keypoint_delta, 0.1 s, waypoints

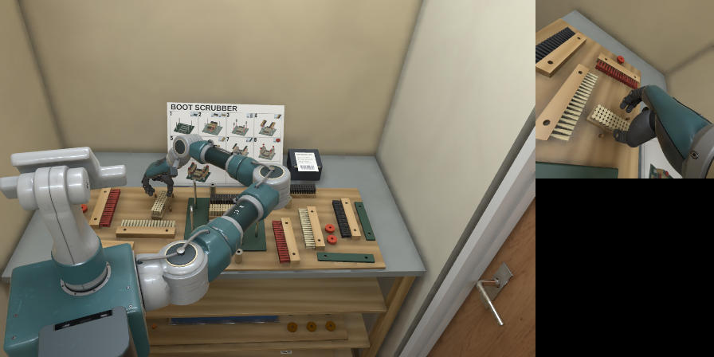R -292 908 983, 0 100 0, -99 0 14, 42, tips 15 19 125, 24 75 125, 6 76 125, -10 40 66, -21 39 60. Base. Camera 996, 5 64 77, 100 -7 0

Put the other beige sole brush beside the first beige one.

R500528500505500499496500500t500500500m500499500r500500500l500500499 B500500500
